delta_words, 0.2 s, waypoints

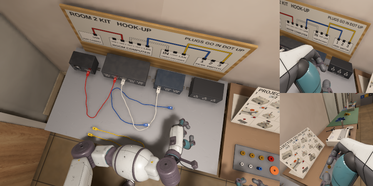R 481 885 -140, 5 69 72, 100 3 -9, 14, tips 24 34 133, 26 82 135, 9 54 93. L 245 899 66, 69 69 21, 29 0 -96, 14, tips 24 -34 134, 26 -82 136, 9 -55 93. Base. Camera 1160, 0 96 28, 100 0 0

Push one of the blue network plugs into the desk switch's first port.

R left 1 away 1 tipaway 0 close 1t500500500m500500500 L left 16 down 31 away 27 cw 3 tipleft 1 close 1t500501499i500500500m500500500 B500500500
